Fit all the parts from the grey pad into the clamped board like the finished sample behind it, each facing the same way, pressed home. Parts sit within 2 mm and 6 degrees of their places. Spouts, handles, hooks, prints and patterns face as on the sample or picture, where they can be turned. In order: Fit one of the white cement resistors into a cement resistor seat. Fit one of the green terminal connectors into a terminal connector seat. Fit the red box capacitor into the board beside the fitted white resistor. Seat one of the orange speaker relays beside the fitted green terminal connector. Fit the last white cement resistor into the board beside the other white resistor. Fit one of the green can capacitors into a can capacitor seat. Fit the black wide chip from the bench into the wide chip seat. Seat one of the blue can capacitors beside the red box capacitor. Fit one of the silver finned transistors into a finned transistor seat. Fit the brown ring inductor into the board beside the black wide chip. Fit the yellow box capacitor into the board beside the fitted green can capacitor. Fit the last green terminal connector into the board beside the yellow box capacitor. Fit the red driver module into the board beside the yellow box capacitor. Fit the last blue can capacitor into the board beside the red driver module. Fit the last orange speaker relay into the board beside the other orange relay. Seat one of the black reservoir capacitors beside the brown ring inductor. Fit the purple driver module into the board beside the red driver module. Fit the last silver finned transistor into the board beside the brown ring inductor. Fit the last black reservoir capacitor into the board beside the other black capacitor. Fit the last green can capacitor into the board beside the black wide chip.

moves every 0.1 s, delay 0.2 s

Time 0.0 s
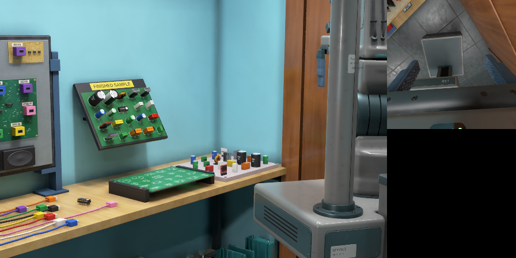C508 R595529652500600501596500528110e591441569

hold
B505500505
B516500518
B532501537
R498501502 B547502554
B556503564
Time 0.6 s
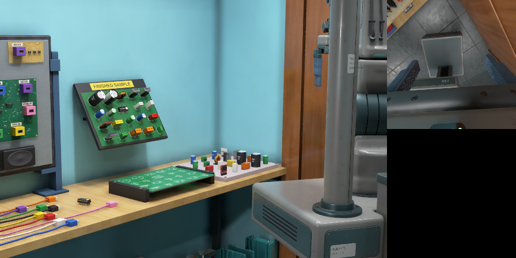C508 R589529657500600501595500532110e588441575

R498500501 B560504567
B558504565
B551503556
B538502540
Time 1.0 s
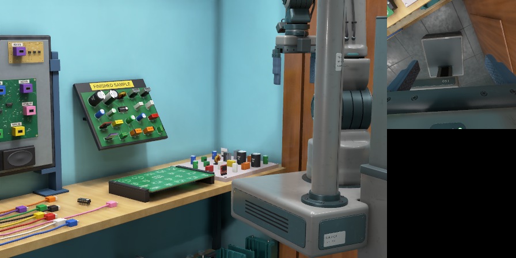C508 R564529675500600501588500547110e579441590

B522501523
R502499499
R503499499
hold
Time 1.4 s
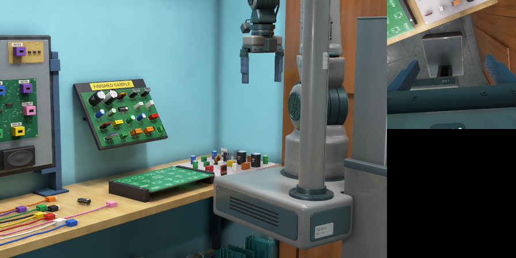C508 R546529684500600501583500556110e568441604

hold
hold
hold
R499504501500499500500 B500500500
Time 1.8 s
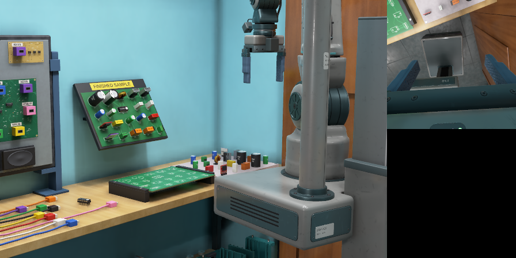C508 R547529684500600501583500556110e568441604

R497509503500498500500
R494516505500497500500
R491522507500496500500
R489530508500495500500
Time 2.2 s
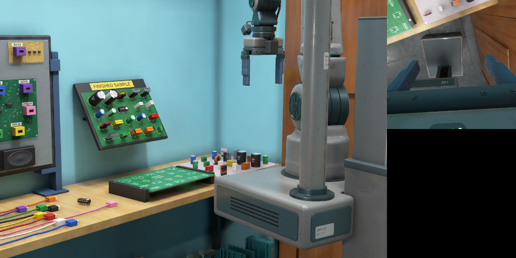C508 R546532685500600501582500558110e567441606

R488535509500495500460
R488539510500496500460
R488542510500496500460
R488544510500495500460
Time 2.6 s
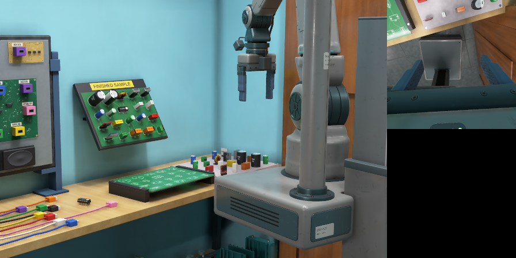C508 R542544688500600501578500562080e565442613

R488545510500495500474
R488544510500496500500
R488543510500496500500
R488540509500495500500
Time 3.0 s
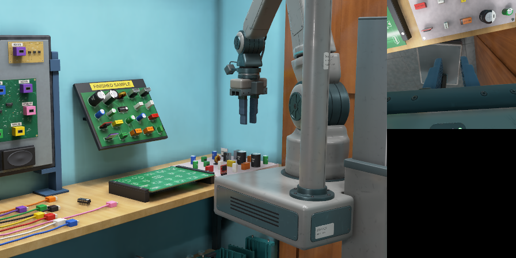C508 R537562692500600500574500567029e559446628

R489537509500495501500
R490532508501496501500
R493527506501496500500
R495519504
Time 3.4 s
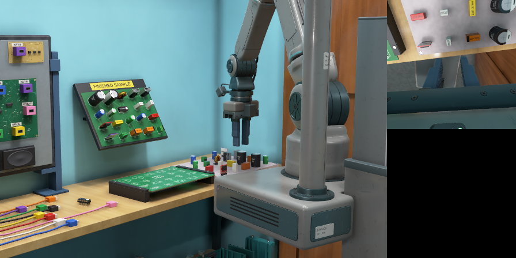C508 R532579696500600499569501572029e553453642

R498512502
R500505500
hold
R500500500
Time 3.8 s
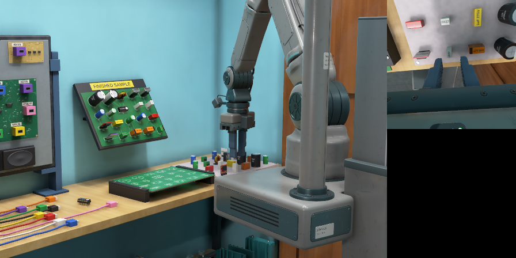C508 R530586698500600500567500574029e550457648

hold
R500500501500500500496
R498502501500499500500
R497504500500499500494
R496508500
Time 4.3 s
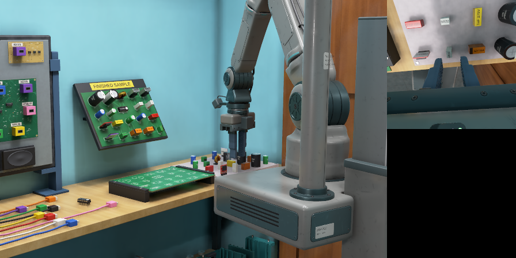C508 R530586698500600500567500574027e550457649

R497512500
R498517501
R499518501
R499514500
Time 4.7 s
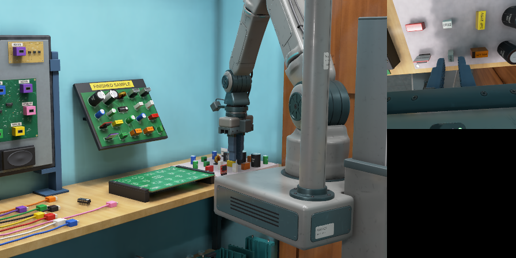C508 R529589698500600500567500575021e549459651

R500508500
R500504500
hold
hold
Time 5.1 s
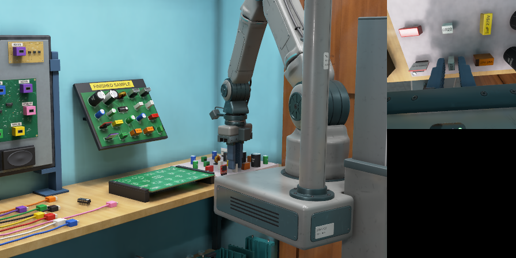C508 R529595698500600500567500575021e547463655

R500499499500500500479
hold
hold
hold
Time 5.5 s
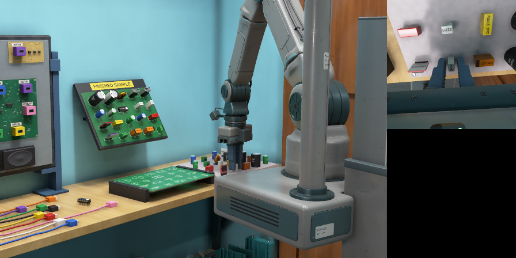C508 R529595698500600500567500574009e547462654

R500499501
R500493500
R500486500
R499479499
R496477499
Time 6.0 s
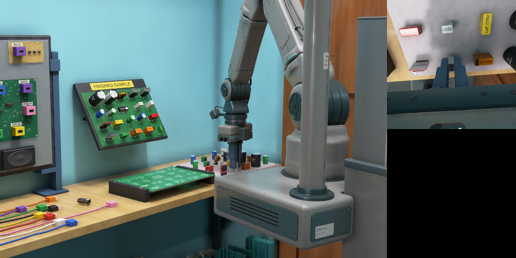C508 R528593698500600500567500574009e547462654

R487483495
R478492491
R467498487
R460500484
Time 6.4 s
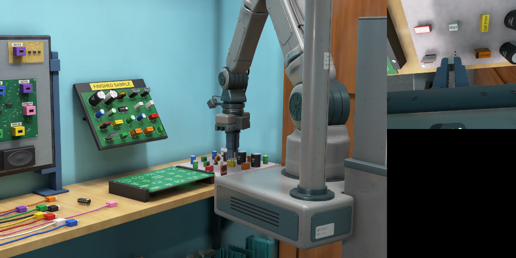C508 R524586696500600500567500575009e547458648

R455500481
R454500480
R455500481
R457500482
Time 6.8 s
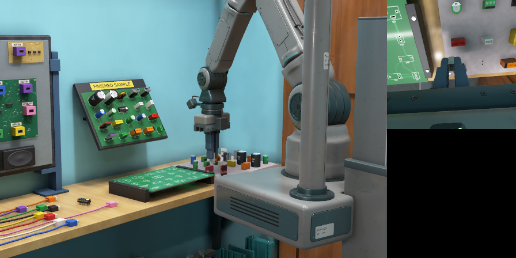C508 R506585689500600500567500574009e538458644

R463502485
R471503488
R483505493
R492505497
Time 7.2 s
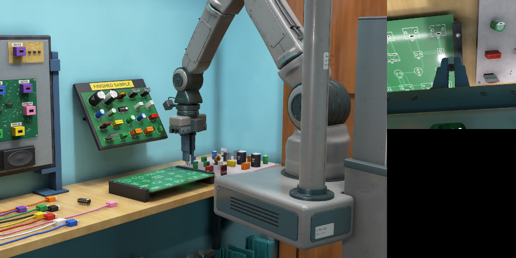C508 R492586683500600500567500574009e532460642

hold
hold
hold
R500502499
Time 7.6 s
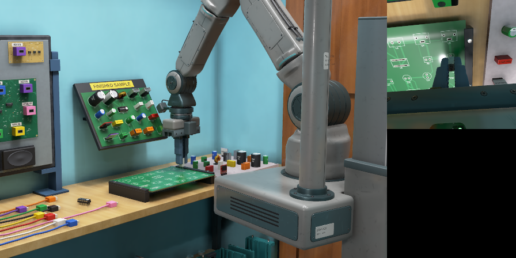C508 R489587681500600500567500574009e529462642

R500504499
R500505499
R501505500
R501507500
R501510500
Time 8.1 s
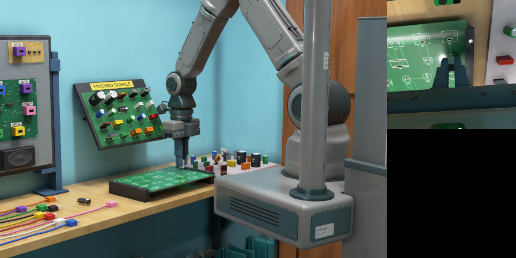C508 R489589681500600500567500575009e528462642

R501512500
R501512500
R501511500
R501510500
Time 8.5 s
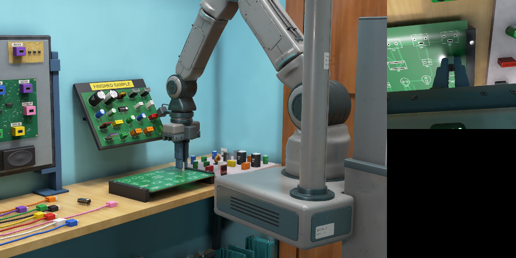C508 R489591681499600500567500575009e527463643

R501507500
R501503500
R501500500
R501498500
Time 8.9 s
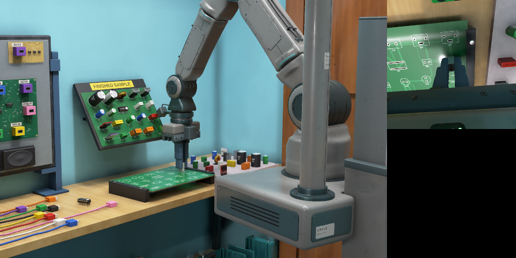C508 R489591681500600500567500575009e527463643

hold
hold
R500497500500500500510
R500497500500500500507
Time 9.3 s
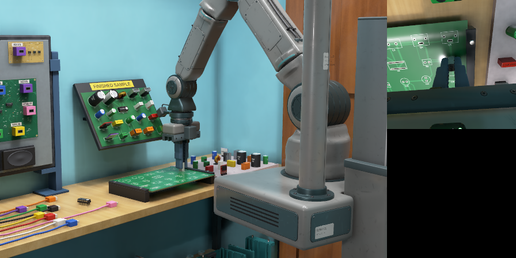C508 R489591681500600500567500575009e527463643

R500498500
hold
R500497500
R500490500
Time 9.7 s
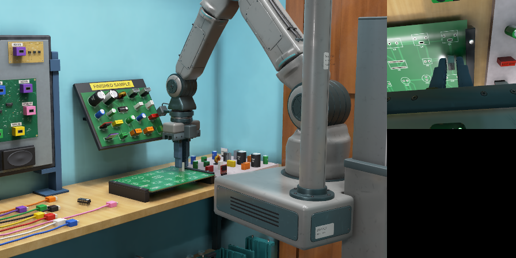C508 R489590681500600500567500575016e528463643

R500483500
R501480501
R503484506
R505492515
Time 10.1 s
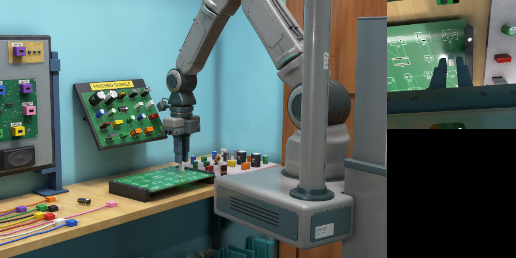C508 R489585681500600500567500575016e529461641

R508498528500500500511
R512500540
R516500548
R517500552
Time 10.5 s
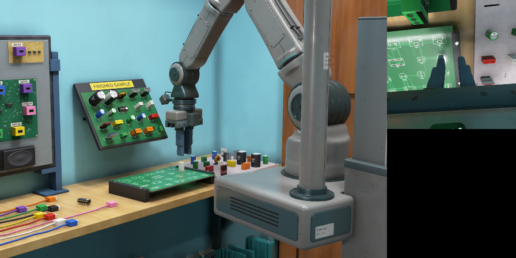C508 R491582689500600500567500575027e532460642

R517501553
R517501552
R517503552
R517506552
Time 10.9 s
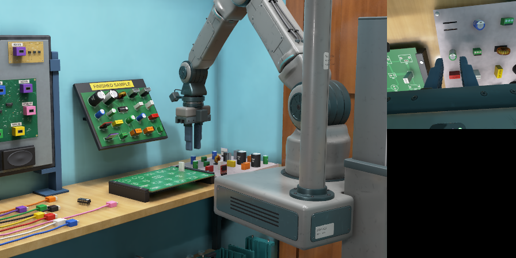C508 R499582713500600500567500575027e535468656

R515512547
R512518539
R508520526
R505517514
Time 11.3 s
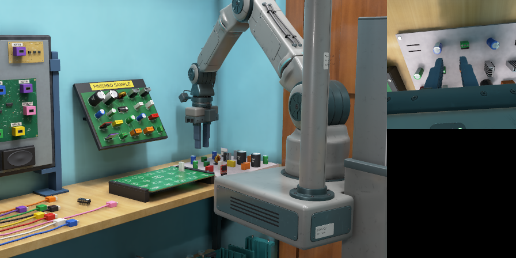C508 R505587732500600500567500574027e537479667

R502511505
hold
hold
hold
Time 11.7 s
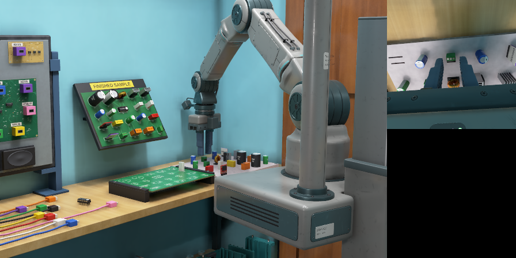C508 R506592736500600500567500575027e537483671

R499503500
R499506500
R499509500
R500508499
R500507499
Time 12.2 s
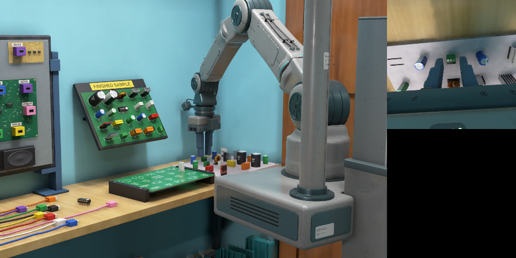C508 R506593736500600500567500574027e537484671

R500504500
hold
hold
R500499500500500500473
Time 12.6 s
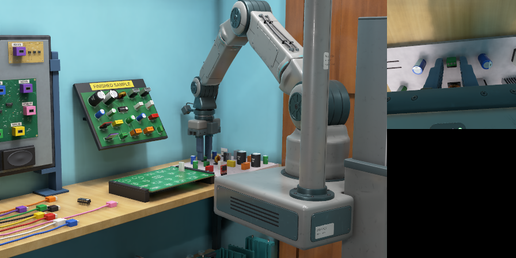C508 R506596736500600500567500574027e537485672

hold
hold
R500500500
R500499500
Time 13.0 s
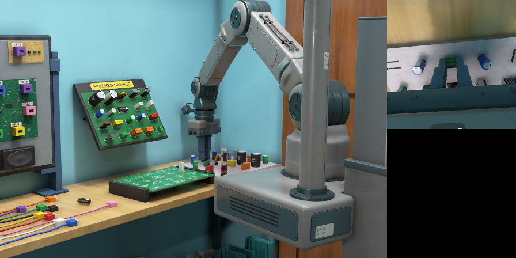C508 R506596736500600500567500574015e537485672

R500493500
R500486500
R500479499500499500500
R500478496500497500500
R500483489500491500500
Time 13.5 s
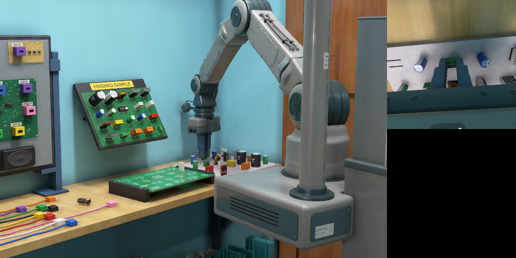C508 R506593736500600500567500574015e537484671

R500492481499486500500
R500497475499482500500
R500499472500480500500
R500500469500480500500
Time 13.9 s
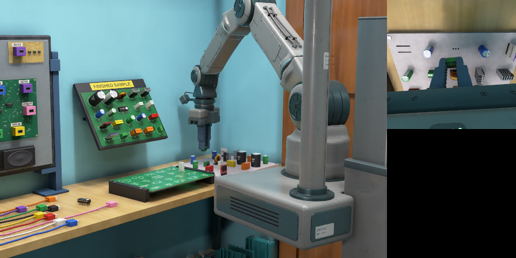C508 R506586732500600500558500582015e539478667

R499500469500480500500
R499500469499480500500
R500500469499480500500
R500500469500480500500
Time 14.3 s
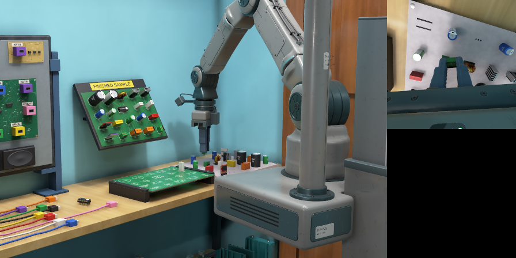C508 R506586718500600500529500596015e542470661

R500500470500480500500
R499500469500481500500
R500500469499481500500
R499500469499480500500
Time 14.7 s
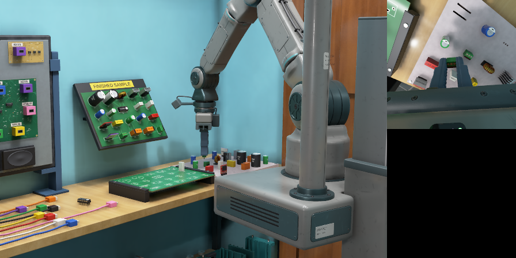C508 R506586705500600500501500600015e544465656

R500500470500480500500
R500500470500480500500
R500499469500480500500
R500499469500480500500
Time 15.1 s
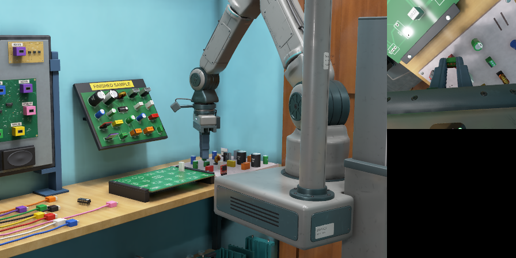C508 R505586694500600500477500597015e545462653

R499500469499480500500
R499500470499480500500
R500501470499481500500
R500502472500482501500
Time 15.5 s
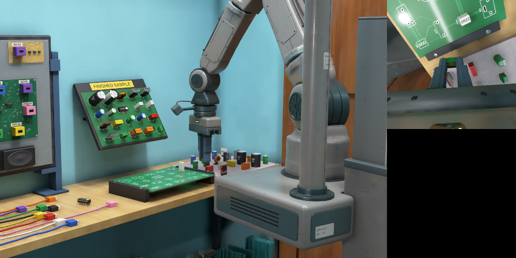C508 R505586680500600500447500585015e547457647

R500503477500483500500
R499504486500488500500
R500505493500494500500
hold
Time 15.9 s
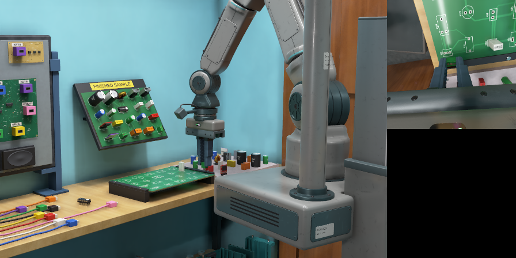C508 R505587670500600500429500570015e547456644

hold
hold
R500502501
R499504501
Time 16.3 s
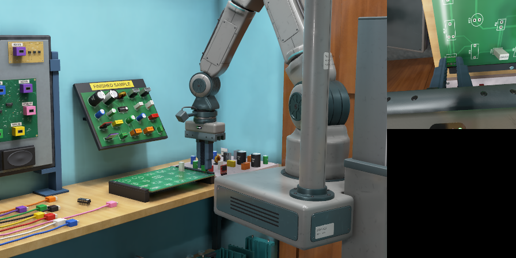C508 R505588668500600500425500566015e546456644

R499505500
R500506500
R500508500
R500510500
